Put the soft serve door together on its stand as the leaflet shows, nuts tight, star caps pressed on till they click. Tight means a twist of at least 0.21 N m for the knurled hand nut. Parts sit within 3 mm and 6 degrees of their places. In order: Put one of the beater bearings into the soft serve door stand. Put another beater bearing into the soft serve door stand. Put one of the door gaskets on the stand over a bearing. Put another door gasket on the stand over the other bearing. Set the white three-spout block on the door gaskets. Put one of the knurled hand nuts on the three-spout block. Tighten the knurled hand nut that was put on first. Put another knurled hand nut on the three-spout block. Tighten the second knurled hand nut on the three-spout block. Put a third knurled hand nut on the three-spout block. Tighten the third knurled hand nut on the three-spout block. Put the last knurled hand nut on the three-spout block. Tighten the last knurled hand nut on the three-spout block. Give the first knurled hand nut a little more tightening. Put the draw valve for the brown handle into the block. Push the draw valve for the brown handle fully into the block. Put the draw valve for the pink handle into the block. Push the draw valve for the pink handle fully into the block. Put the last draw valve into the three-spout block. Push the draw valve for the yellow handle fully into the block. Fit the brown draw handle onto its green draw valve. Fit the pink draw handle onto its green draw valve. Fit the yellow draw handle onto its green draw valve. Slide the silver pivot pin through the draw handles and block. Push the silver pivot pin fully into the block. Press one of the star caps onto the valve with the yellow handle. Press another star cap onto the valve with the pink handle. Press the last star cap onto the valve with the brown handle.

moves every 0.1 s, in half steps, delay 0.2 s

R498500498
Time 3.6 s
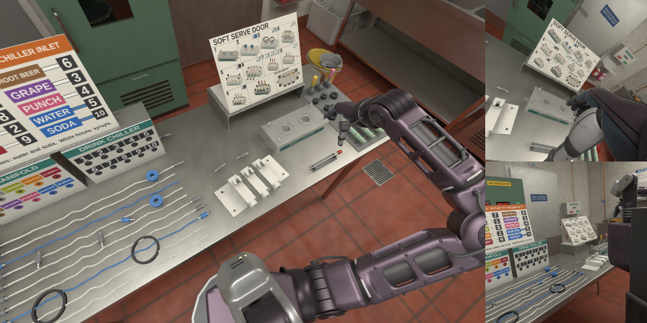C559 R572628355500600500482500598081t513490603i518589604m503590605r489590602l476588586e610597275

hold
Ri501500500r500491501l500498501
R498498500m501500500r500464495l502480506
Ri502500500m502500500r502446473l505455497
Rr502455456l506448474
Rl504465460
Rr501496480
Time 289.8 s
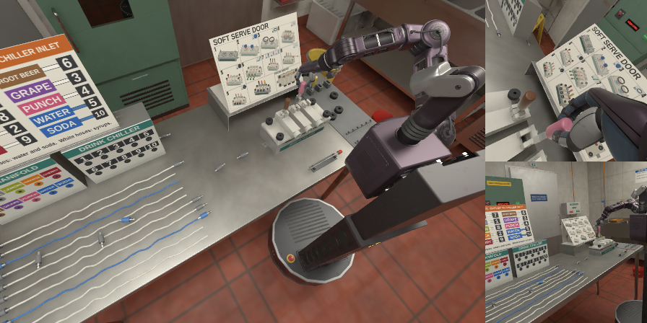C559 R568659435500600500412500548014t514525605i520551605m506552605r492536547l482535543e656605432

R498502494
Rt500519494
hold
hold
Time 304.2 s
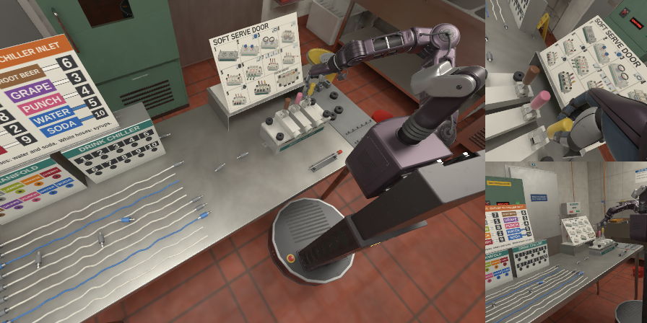C559 R580664440502600500410501544014t512525605i520551605m505553606r491536547l482535543e666608433

hold
hold
R500496498
R500492498
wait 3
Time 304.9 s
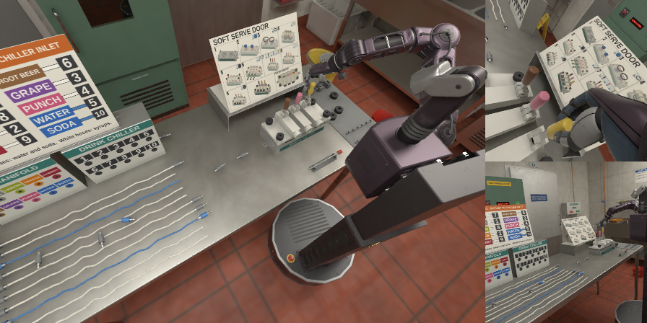C559 R580663440502600500410502544014t512525605i520551605m505553606r491536547l482535543e667608433

hold
R498500496504502500500
R500500496506504500500
R500498496
R500498496
R498504496
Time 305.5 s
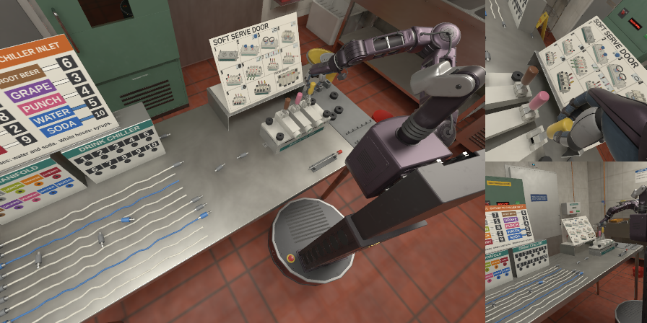C559 R580663440502600502411501545014t512525605i520551605m505553606r491536547l482535543e667607433

R498508498
R498512498
R498512498
R498512496
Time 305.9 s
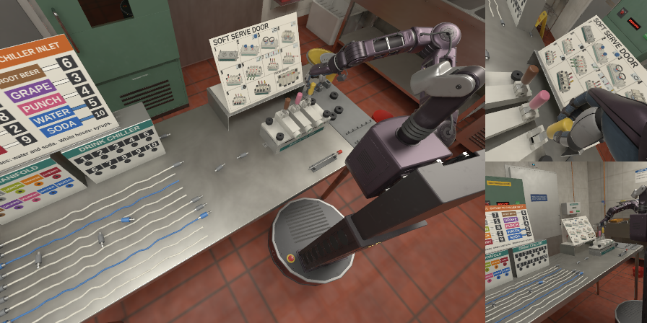C559 R580664440502600503411501546014t512525605i520551605m505553606r491536547l482535543e666608433

R498510498
R500510498
R500512498
R498512498
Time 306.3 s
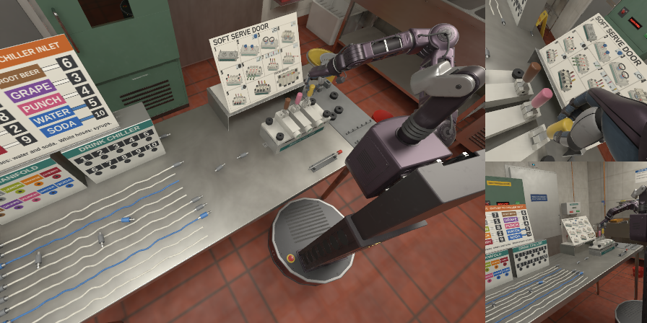C559 R580666440502600503411501546014t512525605i520551605m505553606r491536547l482535543e666609434

R498512498
R498510496
R498510496
hold
